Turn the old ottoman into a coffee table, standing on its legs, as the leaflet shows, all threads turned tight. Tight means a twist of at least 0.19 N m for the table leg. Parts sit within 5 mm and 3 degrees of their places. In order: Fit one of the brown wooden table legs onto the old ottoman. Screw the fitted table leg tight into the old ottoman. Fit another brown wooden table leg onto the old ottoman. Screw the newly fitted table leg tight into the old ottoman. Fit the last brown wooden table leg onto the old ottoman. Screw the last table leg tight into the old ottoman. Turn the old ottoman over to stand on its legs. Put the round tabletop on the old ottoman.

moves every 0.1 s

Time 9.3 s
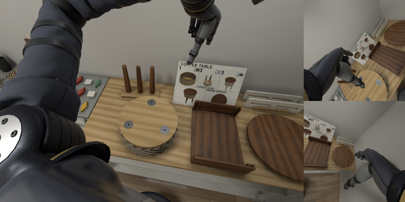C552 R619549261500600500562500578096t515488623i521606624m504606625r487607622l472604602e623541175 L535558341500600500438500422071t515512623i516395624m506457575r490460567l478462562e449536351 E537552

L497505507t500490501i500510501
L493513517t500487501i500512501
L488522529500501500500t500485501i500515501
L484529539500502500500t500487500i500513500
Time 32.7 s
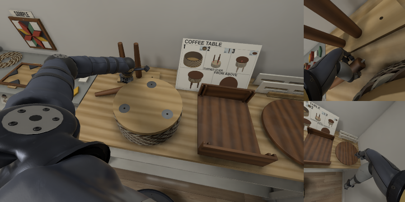C552 R619548261500600500562500578096t515488623i521606624m504606625r487607622l472604602e624541175 L466666408489595472518475405023t518480624i517429625m506455563r490458556l478458551e428576344 E537552

Lt500503500i501497500
Lt500504500i501497500
Lt499509500i500490500m500501505r500500503l501502502
Lt498507500i498492500m500501506r500501504l501502503
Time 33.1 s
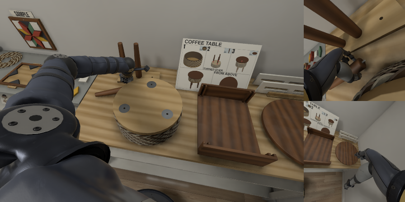C552 R619548261500600500562500578096t515488623i521606624m504606625r487607622l472604602e624541175 L466666408489595472518475405032t517487624i518422626m506456565r490458558l479459552e428576344 E537552

Lt498504500m500500506r500501507l500502506
Lt499500500i498499500m500500506l500501505
Lm500500505r500500504
Lm500501504
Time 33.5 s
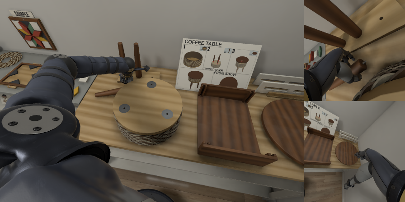C552 R619548261500600500562500578096t515488623i521606624m504606625r487607622l472604602e624541175 L466666408489595472518475405035t516488624i515419625m506456572r491459564l478461558e428576344 E537552

Lr500500502l500500502
Lm500500501
hold
hold
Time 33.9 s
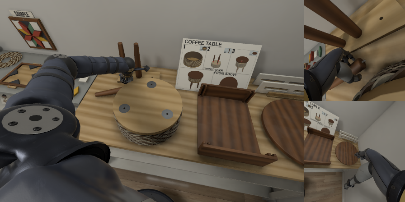C552 R619548261500600500562500578096t515488623i521606624m504606625r487607622l472604602e624541175 L466666408489595472518475405035t516488624i515419625m506457574r491459566l478461560e428576344 E537552

hold
hold
R500498500 L500498500e501495501
R500493500e500493500 L500493500e501490501
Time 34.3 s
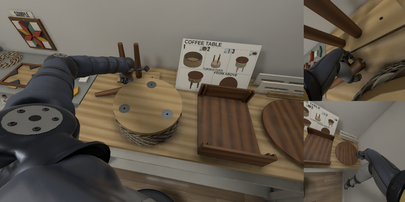C552 R619548261500600500562500578096t515488623i521606624m504606625r487607622l472604602e624542175 L466666408489595472518475405035t516488624i515419625m506456574r491459566l478461560e428576344 E537552

R500486500e500486500 L500486500e500485500
R500480499e500481500 L500480500e500481500
R500475499e500477501 L500475500e499477500
R500473500e500476502 L500472500e497476500
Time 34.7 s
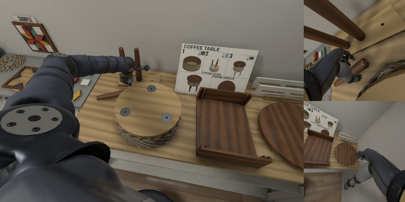C552 R619547261500600500562500578096t515488623i521606624m504606625r487607622l472604602e624542175 L467665408489596473518475405035t516488624i515419625m506456574r491459566l478461560e428576344 E537552

R500477500e500479502 L500477500e498479500
R500482500e500483501 L499482500e500482500
R500484500e500483500 L500483500e501482500
R500481500e500481500 L500481500e500481500
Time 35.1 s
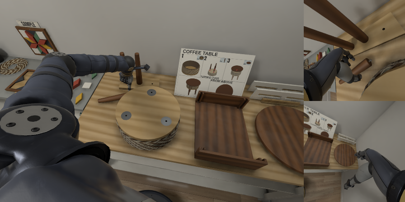C552 R619547261500600500562500578096t515488623i521606624m504606625r487607622l472604602e624542176 L466664408489595472518475405035t516488624i515419625m506456574r491459566l478461560e427576344 E537552

R500481499e500481500 L500482499e500482500
R499482499e500481499 L499482500e500482500
R499482500e500481500 L500481500e500482500
R500482500e500482500 L500482500e500482500
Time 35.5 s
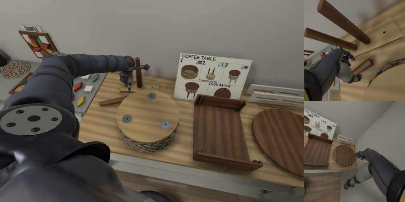C552 R619546261500600500562500578096t515488623i521606624m504606625r487607622l472604602e624541176 L467664408489596472518475405035t516488624i515419625m506456574r491459566l478461560e428576344 E537552

R500482500e500482500 L500483500e500482500
R500483500e500483500 L500483500e500482500
R500483500e500483500 L500482500e500483500
R500483500e500483500 L500482500e500483500
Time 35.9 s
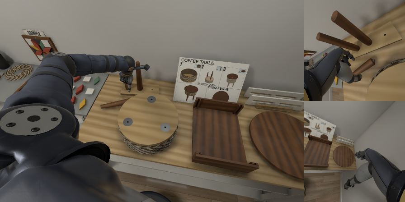C552 R619547261500600500562500578096t515488623i521606624m504606625r487607622l472604602e624541176 L466664408489596472518475405035t516488624i515419625m506456574r491459566l478461560e427575344 E537552

R500483500e500483500 L500483500e500483500
R500486500e500485499 L500487500e501485500
R500492500e500488497 L500493500e503489500
hold
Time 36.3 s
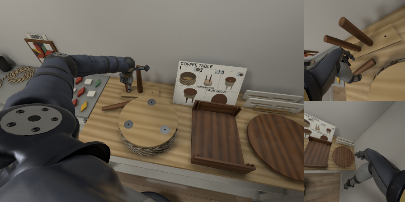C552 R619548261500600500562500578096t515488623i521606624m504606625r487607622l472604602e624541175 L466666408489595472518475405035t516488624i515419625m506456574r491459566l478461560e428576344 E537552

hold
hold
hold
L498499499t500499500i500501500
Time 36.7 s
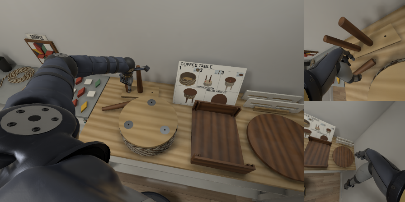C552 R619548261500600500562500578096t515488623i521606624m504606625r487607622l472604602e623541175 L466666408489595472518475405035t516488624i515419625m506456574r491459566l478461560e428576344 E537552

L490502497502500499500t500496500i500503500
L480505495503499498500t500485498i501514498m500500498r500500499l501500498
L469508492505499498500t500496500i500504500m500500501r499500500l501500500
L461511490506499497500t500485498i501514498m500500498r500500498l501500499
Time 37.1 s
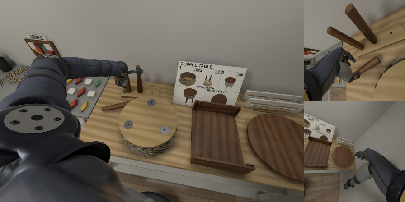C552 R619548261500600500562500578096t515488623i521606624m504606625r487607622l472604602e623541175 L459668406491597477518479404021t516479624i516428625m506456573r490459565l479461559e421574341 E537552

L454513488507499496500t499506501i499494501m500500501r500500501l500500501
L452514488507499496500
L452515487507499496500
L453517488507499496500
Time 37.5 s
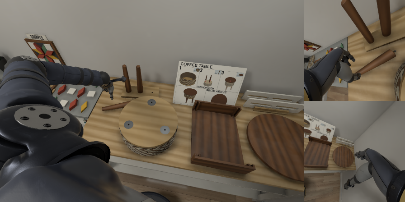C552 R619548261500600500562500578096t515488623i521606624m504606625r487607622l472604602e624541175 L436676402498599488518489402029t515484624i515423626m506456574r490459566l479461559e409571334 E537552

L458522489506499497500
L466527492505500498500
L478530495504500499500
L488529497502500499500
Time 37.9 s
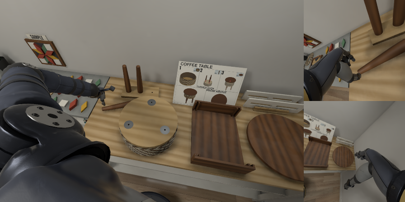C552 R619548261500600500562500578096t515488623i521606624m504606625r487607622l472604602e624541175 L424687399501600494518494402030t515484625i515423626m506456574r490459566l479461560e407575331 E537552

L495524498
L499517500
R500500499 L500509500
L500502500
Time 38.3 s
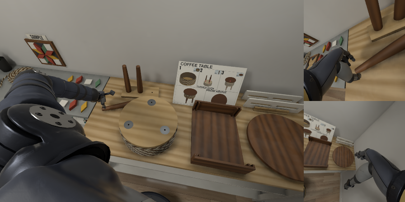C552 R619548261500600500562500578096t515488623i521606624m504606625r487607622l472604602e623541175 L423694399501600495518494402030t515484625i515423626m506456574r490459566l479461560e409581331 E537552

hold
hold
L500505500501499500500t500497500i500502500
L500511500501499501500t500498500i500501500e508509502
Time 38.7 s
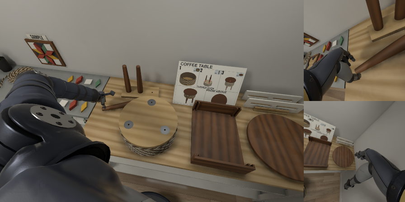C552 R619548261500600500562500578096t515488623i521606624m504606625r487607622l472604602e624541175 L423695399501600495519495402028t515483625i515423626m506456574r490459566l479461560e410582331 E537552

L500517500
L501519501
L501520499
L500517500
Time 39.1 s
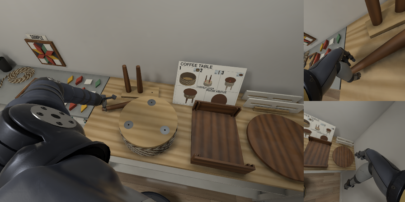C552 R619549261500600500562500578096t515488623i521606624m504606625r487607622l472604602e623541175 L423702399501600495519495402027t515482625i515424626m506456574r490459566l479461560e415589331 E537552

L500513500
L500509500
L500505500
hold
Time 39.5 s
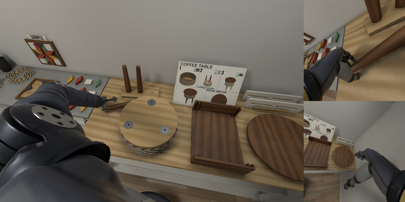C552 R619549261500600500562500578096t515488623i521606624m504606625r487607622l472604602e623541175 L423707399501600496519495402027t515482625i515424626m506456574r490459566l479461560e419593331 E537552

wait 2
Lt500495500i500506500
hold
Lt500495500i500506500
Lt500495500i500506500
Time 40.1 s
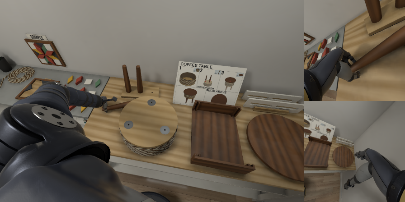C552 R619548261500600500562500578096t515488623i521606624m504606625r487607622l472604602e623541175 L423707399501600496519496402020t515478625i515429626m506456574r490459566l479461560e419593331 E537552

Lt500495500i500506500
Lt500495500i500506500
Lt500495500i500506500
Lt501494498i501507498
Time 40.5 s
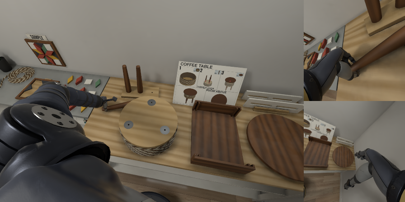C552 R619548261500600500562500578096t515488623i521606624m504606625r487607622l472604602e623541175 L423707399501600496519496402014t515474625i515434626m506456574r490459566l479461560e419593331 E537552

Lt502481494i503520493m500500498r500500498l500500498
Lt503469488i505530486m500500497r500500497l501500497
Lt504466486i506533485m500500497
Lt504466486i506533484m500500497r500500497l501499497
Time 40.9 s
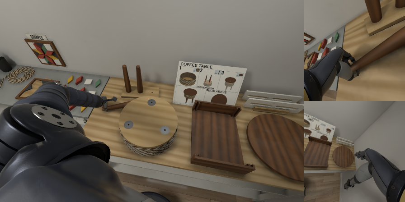C552 R619548261500600500562500578096t515488623i521606624m504606625r487607622l472604602e624541175 L423707399501600496519496402010t516472624i517437625m506456571r490459563l479461557e419593330 E537552

Lm500500497r500500497
Lm500500497l500500498
Li506532485m500500497r500500497l500500498
hold
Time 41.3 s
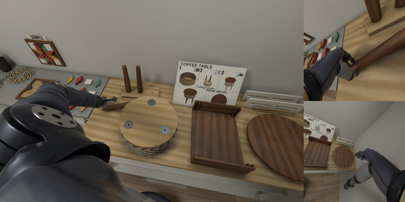C552 R619548261500600500562500578096t515488623i521606624m504606625r487607622l472604602e623541175 L423707399501600496519496402010t514472624i515437625m507456568r491460560l479460554e419593331 E537552

Lm500500497r499499497l500499498
hold
Lm500500497r500499498l500499498
hold
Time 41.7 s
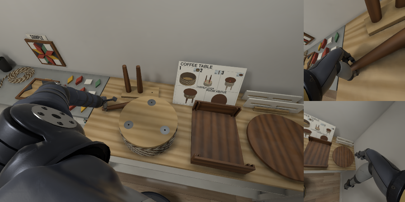C552 R619548261500600500562500578096t515488623i521606624m504606625r487607622l472604602e623541175 L423707399501600496519496402010t515472624i516437625m507456564r490459557l478459552e419593331 E537552

hold
Lm500499499r499499499l500499499
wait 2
L499494499
L497488499
